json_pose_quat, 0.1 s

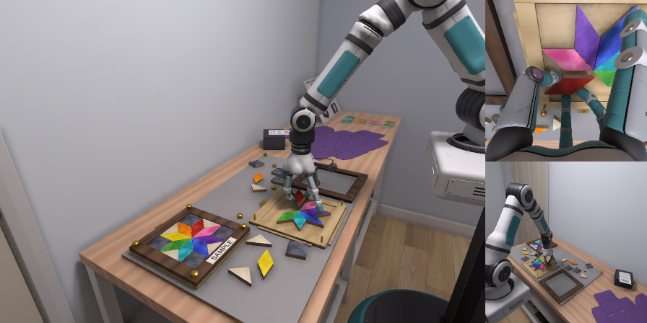R 509 158 55, 0 0 -100, 85 52 0, 35, tips 0 -25 147, 107 -35 134, 16 22 147, -14 19 146, -108 -36 133. Base. Camera 295 937 520, 43 -81 -40, -89 -46 -3
{"arm": {"position": [0.509, 0.158, 0.055], "rotation": [0.001, 0.489, 0.872, -0.001], "gripper": 0.035, "thumb": [0.000, -0.025, 0.147], "index": [0.107, -0.035, 0.134], "middle": [0.016, 0.022, 0.147], "ring": [-0.014, 0.019, 0.146], "little": [-0.108, -0.036, 0.133]}, "base": [0.000, 0.000, 0.000]}

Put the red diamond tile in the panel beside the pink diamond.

{"arm": {"position": [0.509, 0.159, 0.045], "gripper": 0.033, "thumb": [0.000, -0.023, 0.146], "middle": [0.015, 0.021, 0.147], "little": [-0.110, -0.036, 0.132]}}
